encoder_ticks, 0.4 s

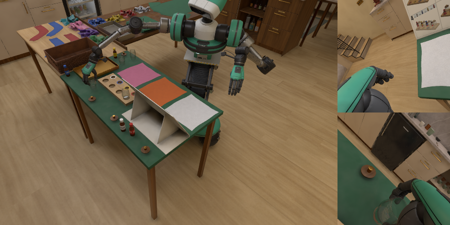R joints -59 112 30 46 135 -34 -18, 526 -706 881, 0 -2 -100, 93 -38 0, 45, tips 15 15 124, 24 75 125, 6 75 125, -10 41 58, -21 40 53. L joints 38 55 -15 131 49 -98 41, 461 241 993, 0 0 -100, -100 0 0, 96, tips 15 12 123, 21 -106 124, 4 -106 125, -12 -107 122, -28 -104 102. Torso joints 231. Base. Camera 1596 145 1792, -70 -18 -69, -27 96 2
1382,3321,2384,2574,3584,1667,1846,45,15,15,124,24,75,125,6,75,125,-10,41,58,-21,40,53,2481,2668,1877,3542,2607,935,2516,96,15,12,123,21,-106,124,4,-106,125,-12,-107,122,-28,-104,102,231,0,0,2048

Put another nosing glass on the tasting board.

1491,3309,2349,2603,3520,1613,1883,31,16,30,122,23,67,124,6,68,123,-10,42,57,-21,41,51,2480,2669,1877,3543,2607,935,2515,96,15,12,123,21,-106,124,4,-106,125,-12,-107,122,-28,-104,102,231,0,0,2048
